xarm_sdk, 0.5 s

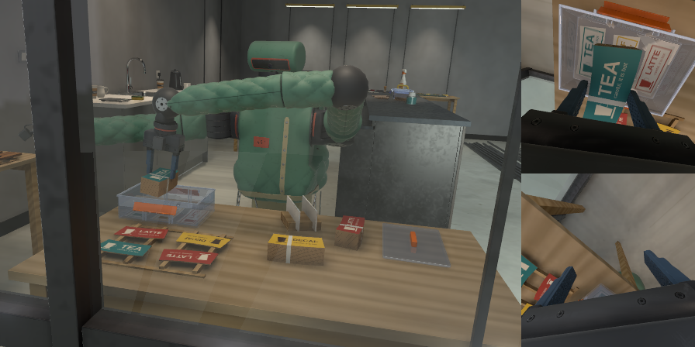R 762 -480 932, 0 0 -100, -54 -84 0, 110. L 623 -250 941, 0 -12 -99, 0 99 -12, 64. Base. Camera 1797 308 1271, -95 -20 -25, -22 97 4
right.set_servo_cartesian([761.9, -479.7, 931.5, -179.9, 0.3, -32.6])
right.set_gripper_position(850)
left.set_servo_cartesian([623.1, -249.7, 941.1, -173.1, -0.1, -179.8])
left.set_gripper_position(495)
base.move(0.0, 0.0, 0.0)

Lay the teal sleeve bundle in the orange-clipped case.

right.set_servo_cartesian([761.9, -479.4, 931.9, -179.9, 0.3, -32.5])
left.set_servo_cartesian([602.4, -311.6, 941.7, -171.9, 0.0, -179.8])
left.set_gripper_position(458)
base.move(0.0, 0.1, 0.0)
